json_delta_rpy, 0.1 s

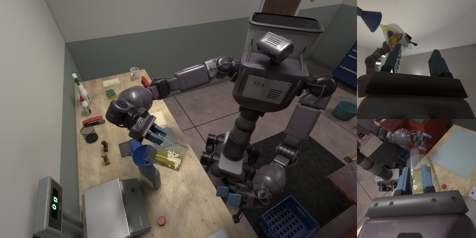R 633 -357 1364, -3 90 -43, 100 3 -1, 22. L 669 -79 1170, 39 -83 41, 47 56 69, 60. Camera 958 -173 1848, -65 -24 -72, -36 93 1

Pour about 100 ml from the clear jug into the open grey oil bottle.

{"right": {"position": {"x": -0.1, "y": -0.7, "z": 0.5}, "rotation": {"roll": 0.4, "pitch": -0.1, "yaw": 0.0}, "grip": 0.00}}
